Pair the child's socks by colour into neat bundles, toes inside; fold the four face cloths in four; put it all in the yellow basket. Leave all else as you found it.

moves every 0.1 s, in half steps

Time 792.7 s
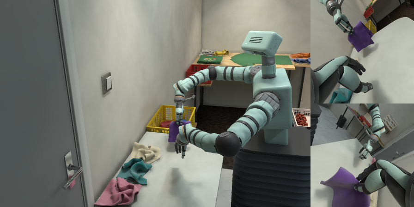C521 R530681630499600498476497403004t512523605i518539605m503540606e587630703 L526699577498600505530505405034t513484605i518438605m503438605e563638489

hold
hold
hold
hold
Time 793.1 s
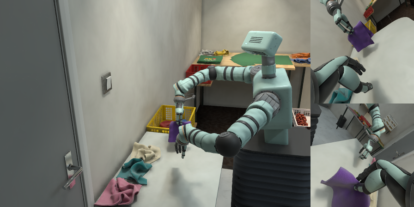C521 R530681630499600498476498403004t512523605i518539605m503540606e587630703 L526699577498600505530505405034t513484605i518438605m503438605e563638489

hold
hold
hold
hold
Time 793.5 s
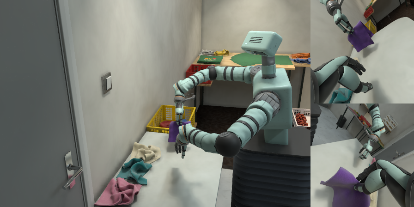C521 R530681630499600498476498403004t512523605i518539605m503540606e587630703 L526699577498600505530505405034t513484605i518438605m503438605e563638489

hold
hold
hold
R505496514500506500500
R507494525500512500500
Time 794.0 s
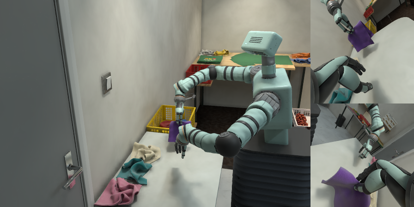C521 R530681631499600498473498404004t512523605i518539605m503540606e588630704 L526700577499600505530505405034t513484605i518438605m503438605e563638489

R508494537498516500500
R509494547498518500500
R508492553500522500500
R508492557500524500500
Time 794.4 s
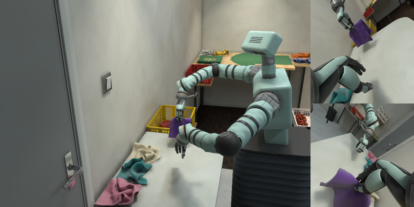C521 R531680642499600497458497409004t511523605i518539605m503540606e594628711 L526699577499600505530505405034t513484605i518438605m503438605e563638489

R508494557500526500500e536482534
R508494557500526500500e535480530
R508494555500526500500
R508494555500526500500
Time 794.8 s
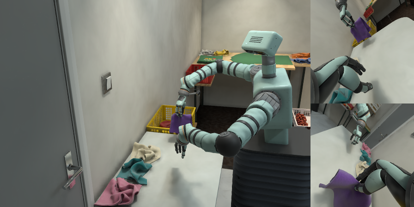C521 R533679655498600497441497419004t510523605i518539605m503540606e602624718 L526699577498600505530505405034t513484605i518438605m503438605e563638489

R506496554500526500500t505526491
R503496552500526500500
R505498552500526500500
R503496552500526500500
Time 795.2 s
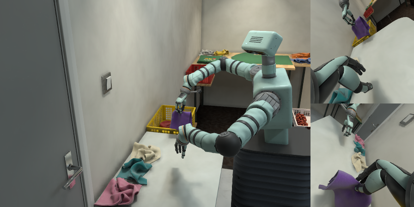C521 R534679667497600498426496433004t509523605i518539604m503540606e610621723 L526700577499600505530505405034t513484605i518438605m503438605e563638489

R503496550500526500500
R501498548500526500500
R501498550502526500500
R501498550502526500500
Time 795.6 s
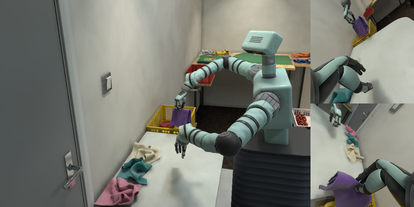C521 R533679678497600498414497449004t507523605i518538604m503540606e616619726 L526699577498600505530505405034t513484605i518438605m503438605e563638489

R499498548500526500500
R499498548500526500500
R499498548500526500500
R499498546500526500500
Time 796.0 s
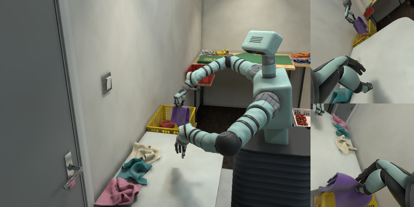C521 R533680689497600498406497467004t506523605i518538604m503541606e620618728 L526699577498600505530505405034t513484605i518438605m503438605e563638489

R497498545502526500500
R496500543502526500500
R498500540500526502500
R498500538500526502500e504496502
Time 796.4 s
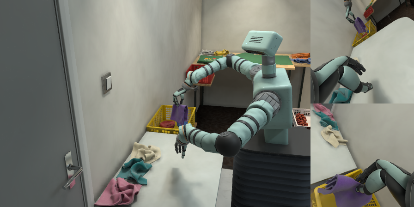C521 R532680698496600499401496487004t505523605i518538604m503541606e623618729 L526699577498600505530505405034t513484605i518438605m503438605e563638489

R498500536500526500500e500496500
R499500532502526500500e500498500
R499506528502526498500
R499512526500524498500
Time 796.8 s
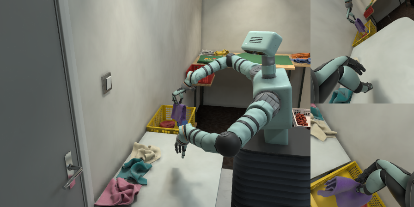C521 R531682706498600500400498507003t504523604i518537604m503541606e623617729 L526699577498600505530505405034t513484605i518438605m503438605e563638489

R498520522500522498500
R500526518500522496500
R499524512500518496500
R501516508502512498500t511526492
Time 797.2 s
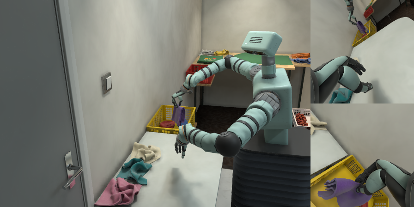C521 R531688709500600500402500521003t503523604i518536604m503541606e621620728 L526699577498600505530505405034t513484605i518438605m503438605e563638489

R502506504
R502500500
R502498500500502500500
hold
